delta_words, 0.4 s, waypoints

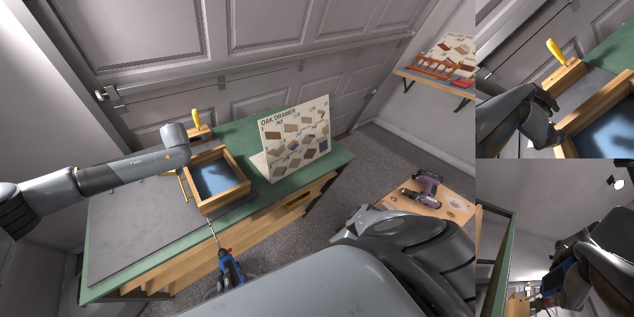R -27 575 56, -52 -2 86, -70 -57 -44, 34, tips 0 21 121, 25 66 123, 6 77 124, -14 68 120. L -223 509 472, -1 100 1, 44 1 -90, 36, tips 17 -20 124, 26 -73 125, 6 -73 125, -15 -73 121. Base. Camera 634, 0 75 66, 100 0 0

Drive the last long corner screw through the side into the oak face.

R left 3 away 4 close 15t516545483i498478491m501485496r501492497 L left 1 down 10 away 1 close 14t501487498i499507499m500505499r500503500 B500500500
